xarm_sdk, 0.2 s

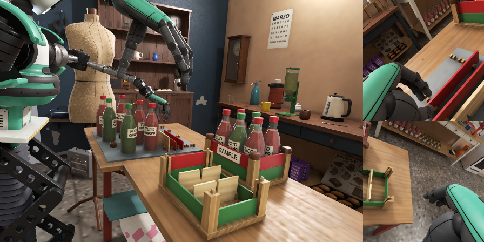R 354 -423 359, -1 1 -100, 94 -35 -1, 96, tips 15 -12 123, 21 106 124, 4 106 125, -13 107 122, -28 104 102. L 554 317 119, 5 -20 -98, -97 22 -9, 13, tips 15 -33 124, 24 -60 126, 6 -61 125, -10 -40 66, -21 -39 60. Base. Camera 271 -852 368, 31 93 -21, 95 -31 6
right.set_servo_cartesian([354.4, -423.1, 358.8, -179.5, -0.4, 69.4])
right.set_gripper_position(850)
right.move_thumb(15.0, -12.0, 123.1)
right.move_index(21.1, 105.7, 124.2)
right.move_middle(4.0, 106.2, 125.3)
right.move_ring(-12.5, 106.7, 121.6)
right.move_little(-28.2, 104.4, 102.2)
left.set_servo_cartesian([553.9, 317.4, 119.3, -174.8, -10.8, -103.5])
left.set_gripper_position(114)
left.move_thumb(15.3, -32.9, 124.5)
left.move_index(23.5, -60.5, 125.8)
left.move_middle(6.5, -61.0, 125.5)
left.move_ring(-9.9, -40.3, 66.2)
left.move_little(-21.4, -39.1, 59.7)
base.move(0.0, 0.0, 0.0)

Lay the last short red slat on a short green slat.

right.set_servo_cartesian([354.5, -423.2, 359.2, -179.6, -0.4, 69.4])
right.move_thumb(14.9, -11.9, 123.1)
right.move_index(21.1, 105.6, 124.3)
right.move_middle(3.9, 106.2, 125.3)
right.move_ring(-12.6, 106.7, 121.6)
left.set_servo_cartesian([543.0, 372.7, 116.0, -175.4, -11.7, -95.9])
left.set_gripper_position(116)
left.move_thumb(15.4, -32.7, 124.5)
left.move_middle(6.5, -60.4, 125.6)
left.move_ring(-10.0, -40.3, 66.3)
left.move_little(-21.1, -39.2, 59.8)
